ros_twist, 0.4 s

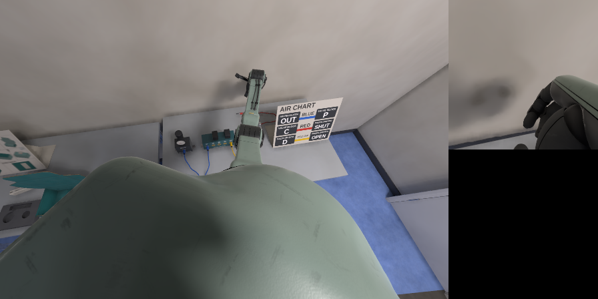R 801 342 1083, -2 20 -98, 99 10 0, 14, tips 22 33 129, 23 80 130, 8 52 89, -13 48 80. Base. Camera 81 35 1801, 36 25 -90, 57 -82 0

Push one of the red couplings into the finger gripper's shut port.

twist: {linear: {x: -0.001, y: -0.001, z: -0.032}, angular: {x: 0.00, y: 0.00, z: 0.00}}
gripper: {position: 0.014}
thumb: {thumb_x: 0.000, thumb_y: 0.000, thumb_z: 0.000}
index: {index_x: 0.000, index_y: 0.000, index_z: 0.000}
middle: {middle_x: 0.000, middle_y: 0.000, middle_z: 0.000}
ring: {ring_x: 0.000, ring_y: 0.000, ring_z: 0.000}
cmd_vel: {linear: {x: 0.000, y: 0.000}, angular: {z: 0.000}}
